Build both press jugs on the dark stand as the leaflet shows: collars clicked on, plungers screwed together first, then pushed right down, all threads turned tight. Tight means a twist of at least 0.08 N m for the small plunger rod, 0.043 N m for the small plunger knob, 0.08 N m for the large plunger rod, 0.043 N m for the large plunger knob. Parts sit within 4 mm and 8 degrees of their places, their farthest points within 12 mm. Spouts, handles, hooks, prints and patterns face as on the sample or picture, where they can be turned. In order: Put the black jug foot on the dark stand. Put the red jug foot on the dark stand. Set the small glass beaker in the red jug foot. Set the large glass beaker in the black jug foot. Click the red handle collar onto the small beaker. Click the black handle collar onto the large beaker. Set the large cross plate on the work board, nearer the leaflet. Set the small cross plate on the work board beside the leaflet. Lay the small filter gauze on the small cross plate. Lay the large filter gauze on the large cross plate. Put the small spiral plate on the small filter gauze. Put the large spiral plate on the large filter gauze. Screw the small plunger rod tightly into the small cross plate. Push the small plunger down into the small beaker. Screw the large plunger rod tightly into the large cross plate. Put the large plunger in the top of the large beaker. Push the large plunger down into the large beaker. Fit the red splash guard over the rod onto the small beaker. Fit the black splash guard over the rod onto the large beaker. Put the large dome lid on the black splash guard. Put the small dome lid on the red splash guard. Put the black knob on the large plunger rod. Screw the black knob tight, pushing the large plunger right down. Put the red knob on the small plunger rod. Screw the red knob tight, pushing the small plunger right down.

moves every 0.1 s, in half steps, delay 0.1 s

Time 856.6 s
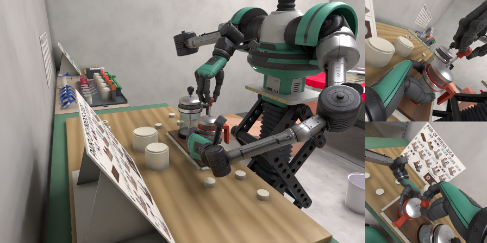C521 R523559455501600499419500441018t515530624i524562624m506565625r490542556l478541551e505525547 L524594454545523586589499453062t515491625i523414626m506414625r490457556l478458551e599552407

R501500502503522503500m499490496
Rt500511497i499497499m499491497
Rt500509497i499498499m500493497r500501500
Rt500508498m500493498
Rt500504499i500499500m500497499
Rt500501500i501500500m499500500r500499500
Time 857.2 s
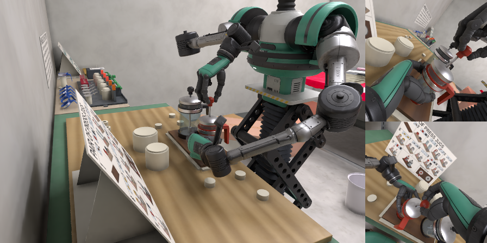C521 R523559455499600500411499455019t515530624i523563624m506565626r490543556l478542551e507524541 L524594454545523586589499453062t515491625i523414626m506414625r490457556l478458551e599551407

R498500501502494499500t500499500i500501500m500501500
R498500501500486500500t500499500i500502500m500502500
R500498500500468500500t500498500i500503500m500502500
R501498502500448500500t500497500i500504500m500504500
R498498501500422497500t500496500e481494565
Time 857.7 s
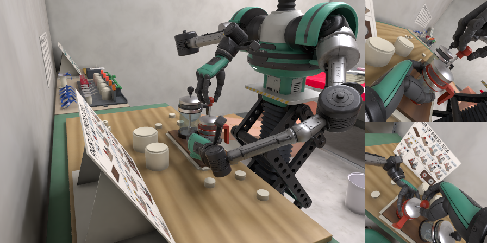C521 R523559455499600501420500440024t515528624i524565625m506567626r490542556l478542551e506524544 L524594454545523586589499453062t515491625i523414626m506414625r490457556l478458551e599551407

R498500501500400497500r500499502l500499501
R500498500499392498500i500502501r500497503l501497503
R502498499499390498500t500499500i500502501r500499506l501498505
R502498499499392498500e497494521
R500498500497396497500i500501500r500500503l500500502
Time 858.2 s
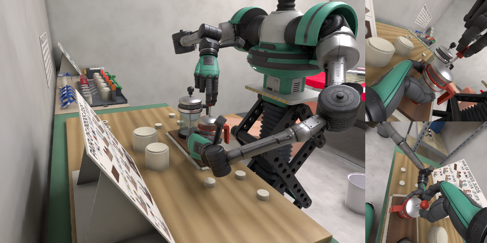C521 R523559455499600502499502400031t515524624i524569626m506570626r490540561l479539555e502524558 L524594454545523586589499454062t515491625i523414626m506414625r490457556l478458551e599551407

R500498500499396498500r500500502l500500502
R501500502499390498500r500500502
R501500502499386498500r500500502e514500426
R500500500499386498500r500500502l501500502
R499500498500394500500r500500502e527480407
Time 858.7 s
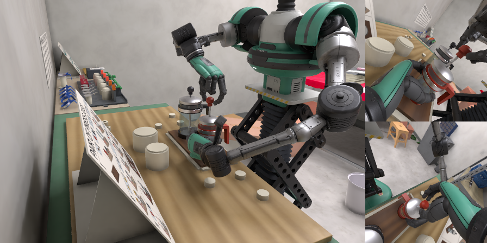C521 R523559455499600500583501445031t515524624i524570625m506570626r490540564l478539557e504525549 L524594454545523586589499453062t515491625i523414626m506414625r490457556l478458551e599552407

R500498500500412500500
R500500500500438500500r500500501l500500501
R500500500500470500500
R498500501501492502500
hold
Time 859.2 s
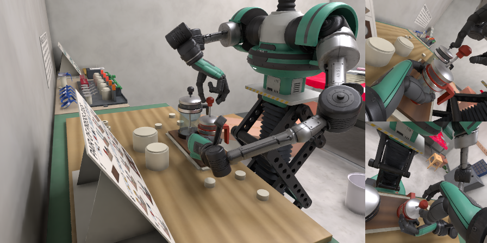C521 R523559455500600500600500499031t515524624i524570625m506570626r490540566l479539559e510521532 L524594454545523586589499453062t515491625i523414626m506414625r490457556l478458551e599552407

hold
Rt500505500i500495500m500494499
R502500499500502500500
R501500502500508500500i500495500m500494500
R501498502500518500500t500499500i500499500m501500500
R501498502500538500500t501510497i499495498m500496498r500500499l500500499
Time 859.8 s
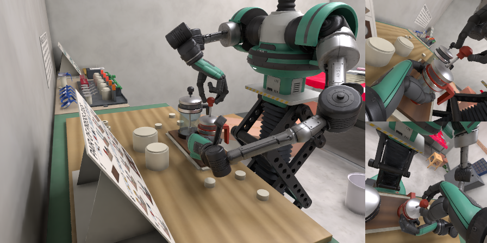C521 R523559455500600500600501497022t515528624i524565625m506565625r490540566l478539559e510521533 L524594454545523586589499453062t515491625i523414626m506414625r490457556l478458551e599552407

R500498500500560500500t502524492i498489496m500490495r500500497l501500497e477508556
R500498500500584500500t504533486i498483494m499484493
R500498500498602501500t504532486i498483494r500500497l501501497
R503498500498610501500t504530487r500500497l501501498e478494589
R503498500500610500500t503527489i497485495m499487495l501500498
